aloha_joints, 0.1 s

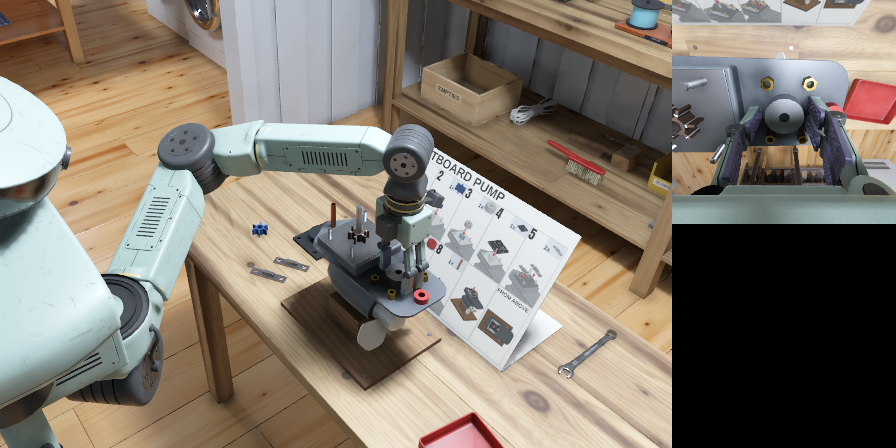R joints -47 106 78 99 72 98 -55, 716 -48 221, 0 0 -100, 0 -100 0, 58. Torso joints 616. Base. Camera 112 -639 1008, 48 61 -63, 79 -61 0
[-0.814, 1.858, 1.369, 1.727, 1.249, 1.713, -0.966, 0.48, 0.616, 0.000, 0.000, 0.000]

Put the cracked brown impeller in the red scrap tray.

[-0.812, 1.883, 1.345, 1.705, 1.223, 1.739, -0.958, 0.48, 0.616, 0.000, 0.000, 0.000]
